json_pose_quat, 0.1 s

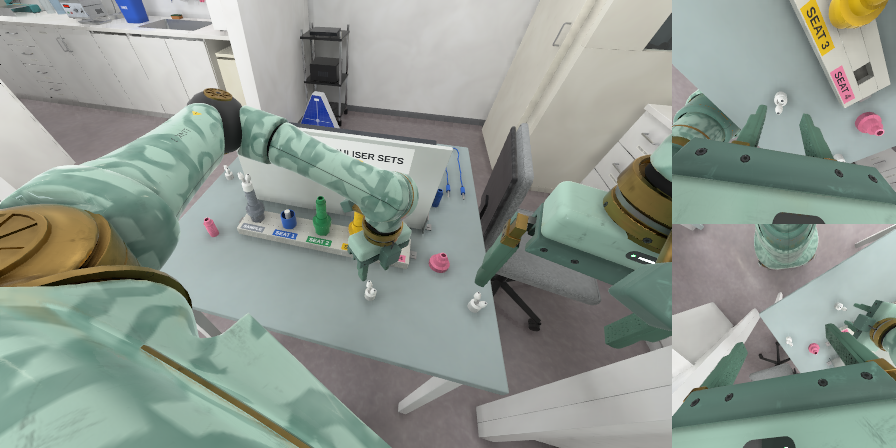R 344 -49 330, 0 0 -100, -12 99 0, 110. L 399 168 105, 0 -1 -100, 92 -39 0, 47. Base. Head 39 48. Camera 119 49 576, 52 42 -74, 63 -78 0
{"right": {"position": [0.344, -0.049, 0.330], "rotation": [0.000, -0.058, 0.998, 0.001], "gripper": 0.110}, "left": {"position": [0.399, 0.168, 0.105], "rotation": [0.004, 0.834, 0.552, -0.002], "gripper": 0.047}, "base": [0.000, 0.000, 0.000], "head": [0.676, 0.839]}

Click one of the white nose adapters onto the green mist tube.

{"right": {"position": [0.344, -0.048, 0.330]}, "left": {"position": [0.392, 0.161, 0.085], "rotation": [0.001, 0.840, 0.543, 0.002]}}
